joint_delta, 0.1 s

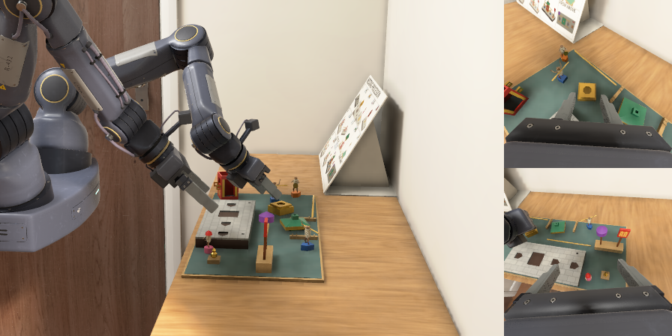R joints 22 27 28 135 33 -28 119, 462 -160 130, 68 18 -71, 25 -97 0, 110. L joints 1 69 37 93 68 -83 127, 578 93 68, 56 46 -69, 64 -77 0, 46. Torso joints 521. Base. Camera 627 -1510 550, -5 96 -26, 100 6 1

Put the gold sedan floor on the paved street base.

R500500500500499500500500 L501511495485503499504514 B500500500
